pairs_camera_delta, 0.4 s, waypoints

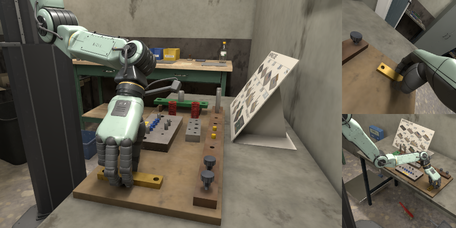R -92 128 494, -2 94 33, -23 32 -92, 28, tips 20 34 149, 30 81 150, 8 81 150, -14 48 80. Base. Camera 321, 2 -94 -33

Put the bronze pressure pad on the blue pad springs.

position x=+0 y=-2 z=-1 grip=-19 thumb thumb_x=+2 thumb_y=+24 thumb_z=-8 index index_x=-2 index_y=-16 index_z=-4 middle middle_x=-1 middle_y=-13 middle_z=-5 ring ring_x=+0 ring_y=+0 ring_z=-6 | base forward=+0 left=+0 turn_left=+0.0
